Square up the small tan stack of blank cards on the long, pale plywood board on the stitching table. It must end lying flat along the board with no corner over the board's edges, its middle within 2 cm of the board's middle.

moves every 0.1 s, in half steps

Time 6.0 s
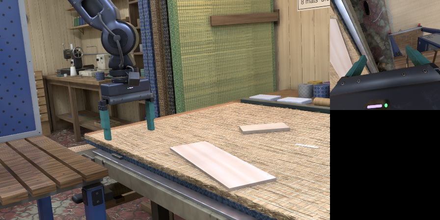C510 R478558485500600500417500444110e397402486

R498502499
R503502505
R512502517
R527504537501498498500
R544506555500496497500
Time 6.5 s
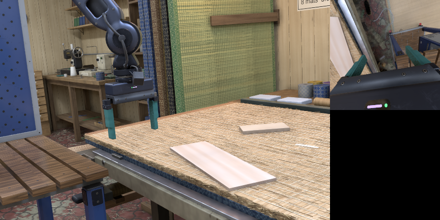C510 R481558488500600500417500444110e398403487

R559508574499490494500
R572510590499484492500
R580510599500480490500
R585510602500476487500
R585510605498476486500
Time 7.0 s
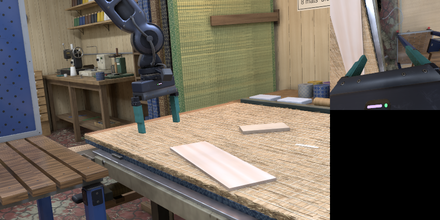C510 R497560509507600500425505434110e409406492

R585510605498474486500
R585510605498476486500
R585510605498474486500
R584510607495474486500
R585508605495474486500
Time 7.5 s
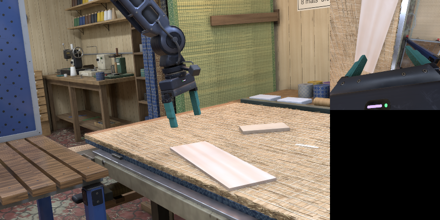C510 R517562532516599499440509420110e421413502

R585508605495476486500
R585508602495476486500
R584510604495476486500
R585510602494476485500
R585510605494476485500
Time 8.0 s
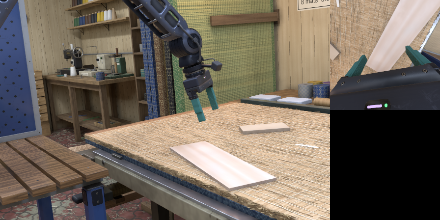C510 R536564555526597499457510410110e433422514

R585508605494476485500
R585508602493476487500
R585508602493476487500
R585510602491476485500
R584508604491476485500
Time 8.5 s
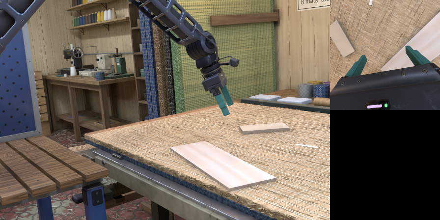C510 R555566577535594499475508404110e443434527

R584508604491476485500
R585508602491476485500
R585510602491478485500
R585512605490478487500
R584516604491482488500
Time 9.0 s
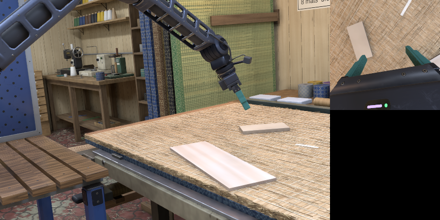C510 R574568601544590498492502400110e452450541

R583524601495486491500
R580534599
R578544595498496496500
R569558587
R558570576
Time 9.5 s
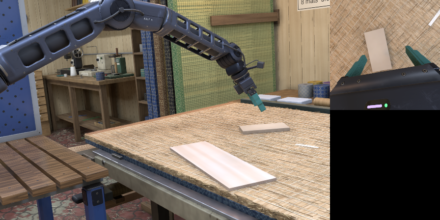C510 R591577622547588498497499400110e464478553

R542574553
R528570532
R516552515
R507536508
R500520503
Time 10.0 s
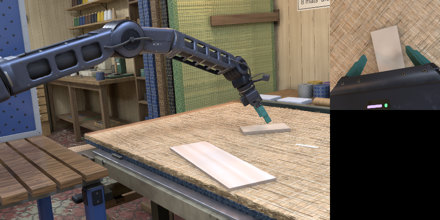C510 R596589628547588498497500400110e469499559

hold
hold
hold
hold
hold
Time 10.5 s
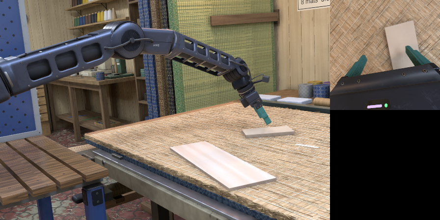C510 R596590628547588499497500400110e469500559

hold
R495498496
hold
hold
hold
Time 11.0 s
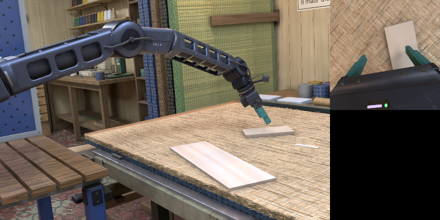C510 R596589628547588499497500400110e469499559

R497502498
hold
R497500495
R495500483
R495498468
